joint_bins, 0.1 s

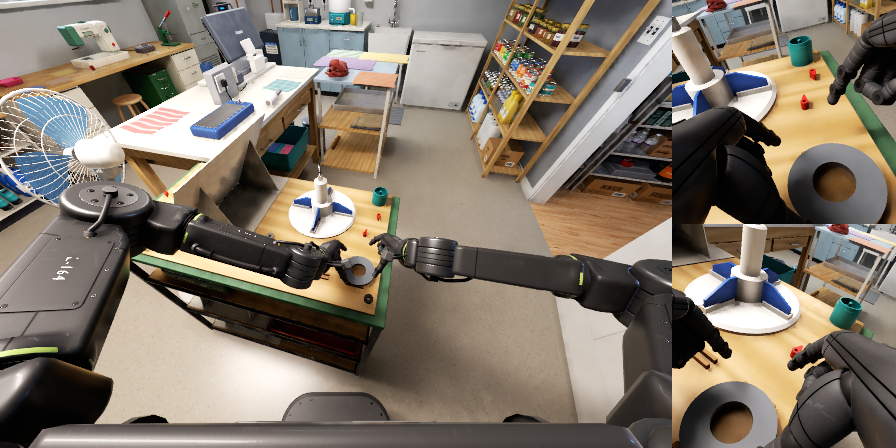R joints 65 57 -92 126 -152 51 -83, 458 -101 82, 0 43 -90, 100 0 0, 59, tips 13 -10 103, 13 88 104, 6 37 62, -9 33 55, -18 32 50. L joints 85 28 -118 119 20 -56 131, 450 -25 65, -1 -45 -89, -100 0 0, 59, tips 13 9 104, 13 -88 104, 5 -36 63, -8 -34 55, -18 -33 50. Torso joints 772. Base. Head 0 49. Camera 132 -1 590, 66 0 -75, 0 -100 0

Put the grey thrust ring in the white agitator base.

130 128 126 128 128 128 130 189 128 128 128 128 128 128 128 128 128 128 128 128 128 128 128 128 128 128 128 128 128 128 186 128 128 128 128 128 128 128 128 128 128 128 128 128 128 128 128 128 128 128 128 128
